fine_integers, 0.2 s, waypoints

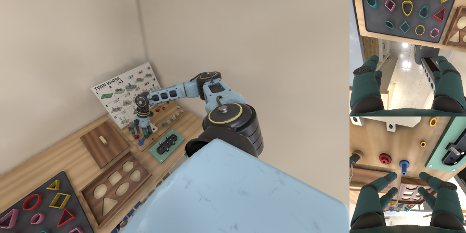R 449 -247 94, -3 42 -91, -100 -7 0, 43, tips 19 -29 131, 19 31 131, -19 30 131, -19 -30 131. L 328 363 288, 0 0 -100, 0 -100 0, 112, tips 19 66 131, 19 -66 131, -19 -66 131, -19 66 131. Base. Head -56 51. Camera 95 -64 689, 35 -53 -77, -83 -56 0
44863,-24686,9363,-20517,19212,4549,4326,1858,-2890,13103,1857,3056,13108,-1857,3040,13089,-1857,-3036,13098,32758,36326,28823,31403,-10,-30,11170,1856,6609,13105,1857,-6610,13103,-1857,-6609,13104,-1857,6611,13103,0,0,0,-9816,8816

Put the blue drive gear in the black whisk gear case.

45493,-22766,9408,-20518,19215,4543,3448,1858,-2790,13103,1857,2556,13108,-1857,2540,13089,-1857,-2536,13098,32763,36337,28819,31404,-12,-13,11170,1856,6609,13105,1857,-6610,13103,-1857,-6609,13104,-1857,6611,13103,-4,-8,0,-9811,8815
